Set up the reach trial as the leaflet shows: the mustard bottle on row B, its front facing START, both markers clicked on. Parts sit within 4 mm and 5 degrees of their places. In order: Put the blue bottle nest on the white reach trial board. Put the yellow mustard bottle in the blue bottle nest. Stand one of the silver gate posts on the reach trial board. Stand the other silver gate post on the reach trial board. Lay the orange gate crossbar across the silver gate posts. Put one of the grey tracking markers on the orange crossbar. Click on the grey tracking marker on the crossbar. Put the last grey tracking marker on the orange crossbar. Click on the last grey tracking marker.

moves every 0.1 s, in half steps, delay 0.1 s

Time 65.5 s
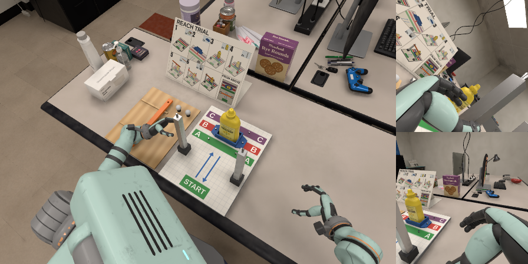C558 R568683305442572538555500584069t513499604i518579605m504580606e583675197 L468701381581478446445499417039t513487605i518435605m504435605e397706316

L465476518497480524500
L469480514496478526500
L471486514494476528500
L471492516494476528500
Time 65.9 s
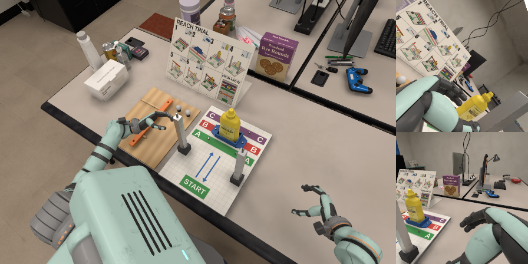C558 R568683305442572539555499584069t513499604i518579605m504580606e583675197 L461697386591492459458488410039t513487605i518435605m504435605e385702315

L471494516494478528500
L473498514494478528500
L473504514494476528500
L475506514496476528500
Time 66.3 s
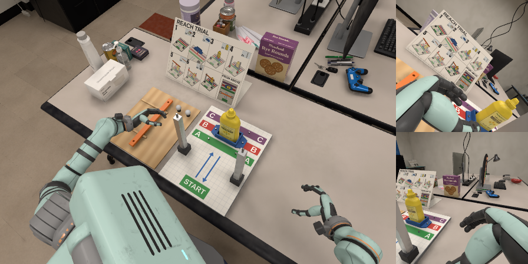C558 R568683305442572538555500584069t513499604i518579605m504580606e583675197 L455698391596512476479476405039t513487605i518435605m504435605e373694315

L475506514496478528500
L475508514494478528500e465446516
L477510513494478530500e477460513
L477510513494478530500
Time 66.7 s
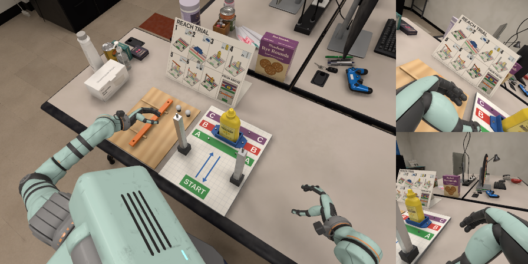C558 R568683305442572538555499584069t513499604i518579605m504580606e583675197 L449701395594532492502470405039t513487605i518435605m504435605e363682318

L477510515494476528500
L479512515496476528500
L481514515496476530500
L481514515494476530500
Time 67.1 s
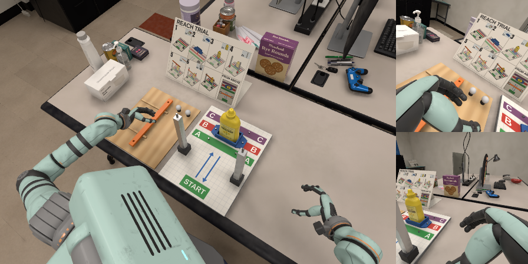C558 R568683305442572538555499584069t513499604i518579605m504580606e583675197 L444705399585552506525470408039t513487605i518435605m504435605e362679319

L481514513494476528500
L481514513494476528500
L481514513494476530500
L483516513494478530500
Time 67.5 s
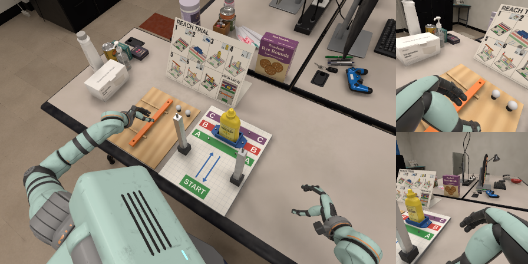C558 R568683305442572538555499584069t513499604i518579605m504580606e583675197 L439709402570569518548473416039t513487605i518435605m504435605e365680323

L485516515494478530500
L487518515494478530500
L487518513496478530500
L487520513496476530500
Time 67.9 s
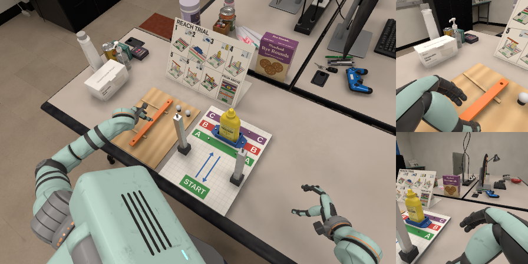C558 R568683305442572538555500584069t513499604i518579605m504580606e583675197 L435714406549584525567483427039t513487605i518435605m504435605e372681330

L491522513494476528500
L493522514494480526500
L495522512495482524500
L497524510497486518500
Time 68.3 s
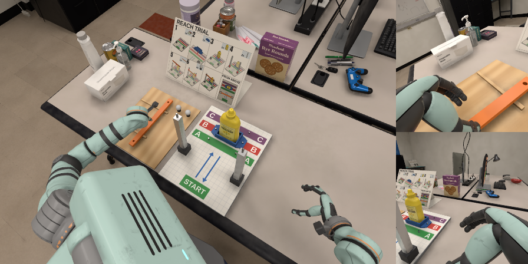C558 R568683305442572538555500584069t513499604i518579605m504580606e583675197 L433720410526593528580496440039t513487605i518435605m504435605e382685335

L501528510499492510500
L502520506
L500506500
hold
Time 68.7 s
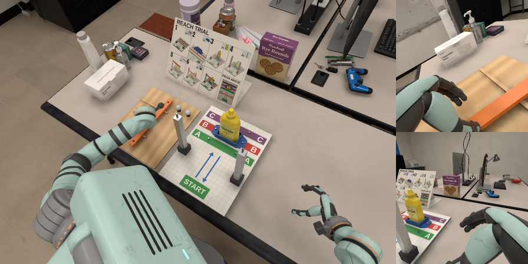C558 R568683305442572538555500584069t513499604i518579605m504580606e583675197 L433725412518594528583500445039t513487605i518435605m504435605e388687337

hold
L500498500
L502506502
L504516502498500500500
L504524504
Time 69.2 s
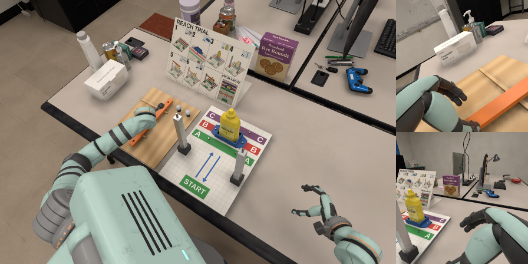C558 R568683305442572538555500584069t513499604i518579605m504580606e583675197 L433726412518594528583500444039t513487605i518435605m504435605e388687337

L505528508
L506526506
L504520504
L502514504
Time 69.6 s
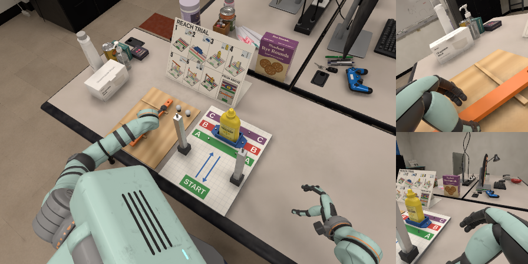C558 R568683305442572538555500584069t513499604i518579605m504580606e583675197 L434733414518595527583500444039t513487605i518435605m504435605e391689337

L500506502
L498502500
hold
hold
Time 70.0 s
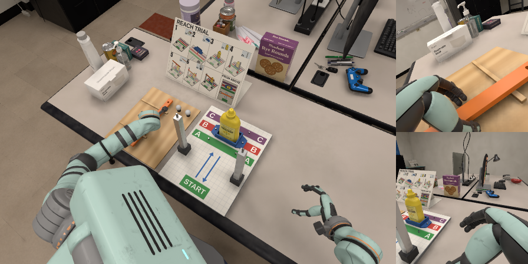C558 R568683305442572538555500584069t513499604i518579605m504580606e583675197 L435735415518595527583500444039t513487605i518435605m504435605e392689338

hold
Lt500492499i500505500m500505500
hold
Li500505500m500505500
Lt500496500i500505500m500505500
Li500505500m500505500
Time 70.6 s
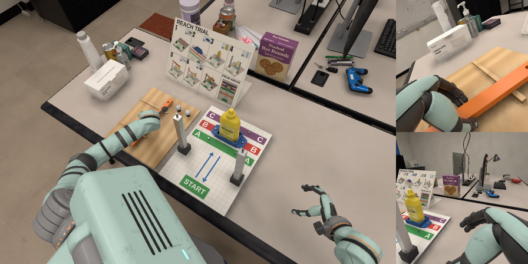C558 R568683305442572538555500584069t513499604i518579605m504580606e583675197 L435735415518595527583500444027t513480604i518440605m504440605e392689338

Lt500497500i500505500m500505500
Lt500496500i500505500m500505500
Lt500498499i500502499m500501499
Lt500491498i500505498m500502499
Lt501485496i500508497m500503498
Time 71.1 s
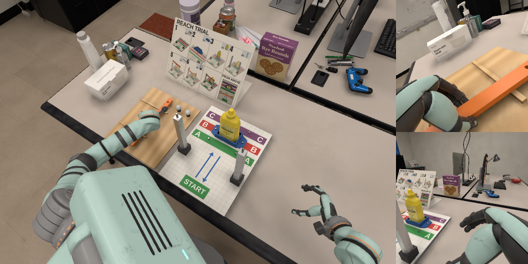C558 R568683305442572538555500584069t513499604i518579605m504580606e583675197 L435735415518595527583500444021t513479604i518445605m504445605e392689338

L500490498t501484495i499510497m500504498
L500476498t501484495m500505498e498492508
L498458498500502500500i499511497m500506498e491486509
L498436498500506500500e488484507
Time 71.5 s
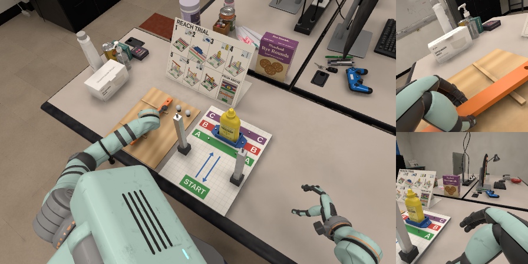C558 R568683305442572538555500584069t513499604i518579605m504580606e583675197 L435732414518595527583500444019t513477604i517445605m504445605e392688338

L500418498500514500500e479476509
L502406496500524500500e469466512
L504400492500532500500
L509398491500534500500
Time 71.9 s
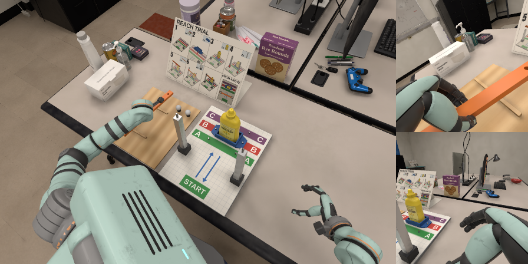C558 R568683305442572538555500584069t513499604i518579605m504580606e583675197 L435716414521595525576500436019t513477604i517445605m504445605e387683340

L511400489498536500500
L515402487498536500500
L521400483500536500500
L527404478500536500500
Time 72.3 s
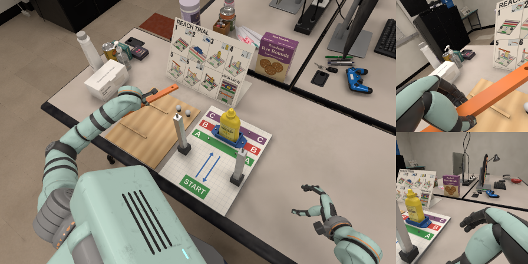C558 R568683305442572538555500584069t513499604i518579605m504580606e583675197 L439692411527595517554500416019t513477604i517445605m504445605e380674342

L532408472500536498500
L538412466500534498500
L547420461500534500500
L553428455498536500500
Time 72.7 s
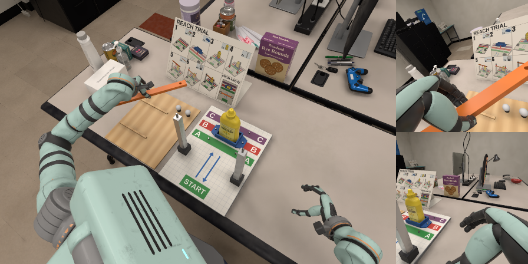C558 R568683305442572538555499584069t513499604i518579605m504580606e583675197 L447673404531595510530501404019t513477604i517445605m504445605e379665346

L559438448498536500500
L566450444500536500500
L570462440500536498500
L572474438498536498500e543496521
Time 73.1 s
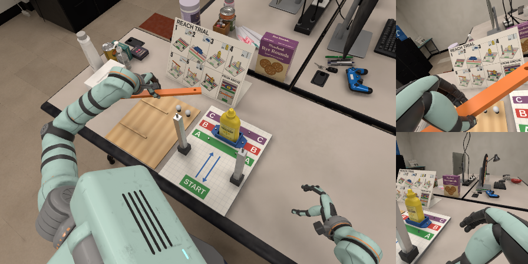C558 R568683305442572538555500584069t513499604i518579605m504580606e583675197 L461661393532595502502501400019t513477604i517445605m504445605e384658351

L574480439498536500500e551502521
L576486437498536500500e555504521
L576490435498536498500e557506518
L576490435498536498500e561508516
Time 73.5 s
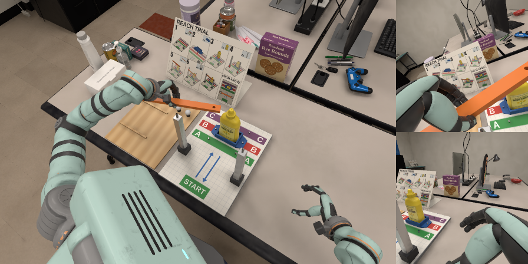C558 R568683305442572538555500584069t513499604i518579605m504580606e583675197 L477658379530595492476500403019t513477604i517445605m504445605e394657356

L576492435500536498500e567510514
L576500437500534498500e569516510
L572508440498530498500e566518504
L559516450498522500500e556522498
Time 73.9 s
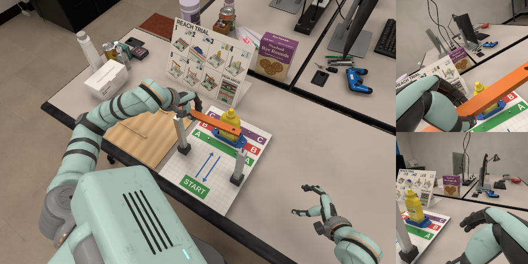C558 R568683305442572538555500584069t513499604i518579605m504580606e583675197 L494658365528595485451500413019t513477604i517445605m504445605e408659359

L538524464500512500500
L515528483500504498500
L502522494
L498508498
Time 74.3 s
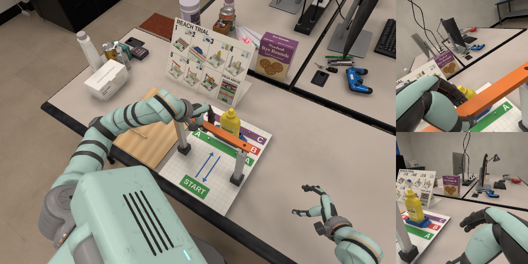C558 R568683305442572538555500584069t513499604i518579605m504580606e583675197 L502664359526595483445500417019t513477604i517445605m504445605e416664358

hold
hold
hold
L494498498498500496500
L492500499496500494500
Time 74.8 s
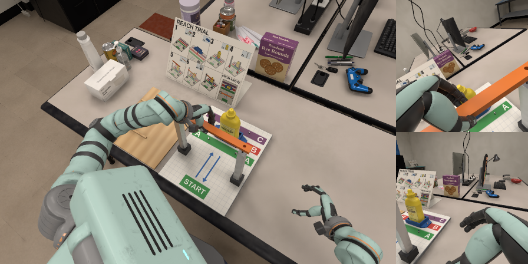C558 R568683305442572538555500584069t513499604i518579605m504580606e583675197 L502665359527595482445500417019t513477604i517445605m504445605e416665357

L494504500498500496500
L496506498
L498506498
L498508498
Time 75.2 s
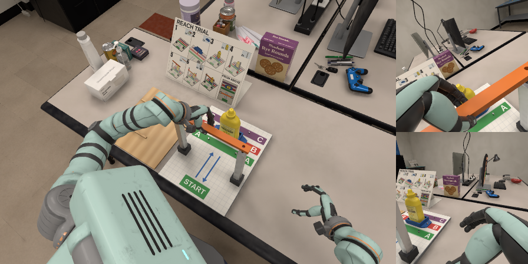C558 R568683305442572538555500584069t513499604i518579605m504580606e583675197 L501666359530594481445501417019t513477604i517445605m504445605e414668356

L498508498
L498508500
L498508500
L496508498
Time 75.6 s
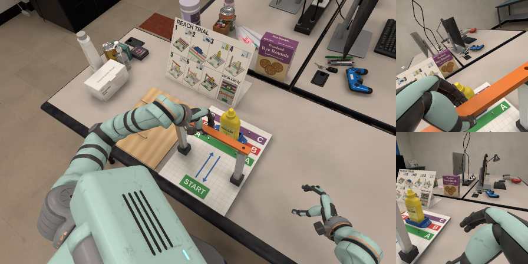C558 R568683305442572539555500584069t513499604i518579605m504580606e583675197 L501669359529594481445500417019t513477604i517445605m504445605e414670355

L496508498
L498508500
L498508500
L498506498e502516494
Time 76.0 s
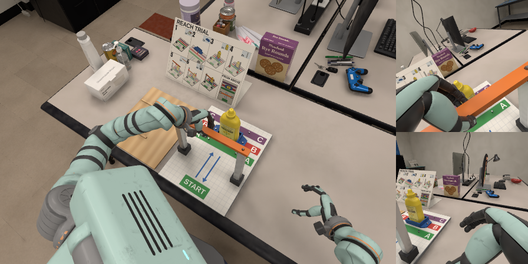C558 R568683305442572538555500584069t513499604i518579605m504580606e583675197 L501671359529594481445501417019t513477604i517445605m504445605e413672354

L498502498
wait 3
Lt501492498i500506498m500502499
Lt499500500i500501500m500501500
Lt500501500i500499500m500499500
Lt500501500i500498500m500498500
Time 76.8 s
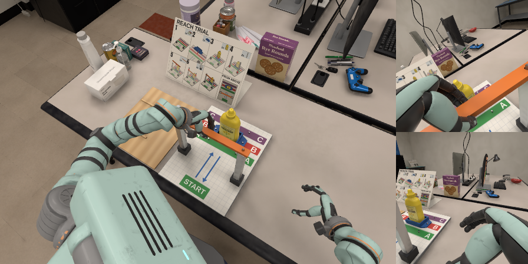C558 R568683305442572539555499584069t513499604i518579605m504580606e583675197 L501672359530594481445501417021t513478604i517445605m504445605e414674354

L496500498t500501500i500497500m500497500
Lt500502500i500497500m500497500
Lt500508500i500491500m500492500
hold
